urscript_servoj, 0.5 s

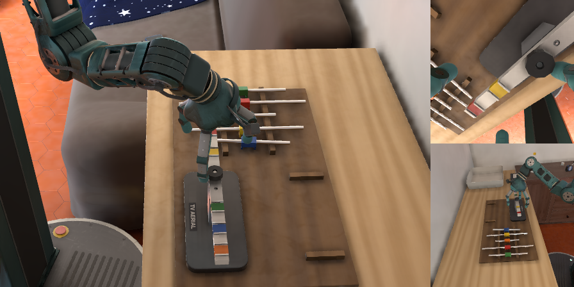R joints 29 11 107 40 -94 137, 446 -101 139, 0 16 -99, -88 -47 -8, 118, tips 0 -66 153, 60 35 152, -57 33 153. Torso joints 813. Camera 597 -924 916, -13 72 -68, 98 20 2
servoj([0.5103, 0.1949, 1.8617, 0.7032, -1.6451, 2.3967])
rq_move(52)
set_thumb([0.000, -0.066, 0.153])
set_index([0.060, 0.035, 0.152])
set_middle([-0.057, 0.033, 0.153])
set_torso([0.813])

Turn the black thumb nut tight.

servoj([0.4075, 0.2096, 1.8335, 0.6563, -1.5812, 2.4610])
rq_move(57)
set_index([0.056, 0.032, 0.153])
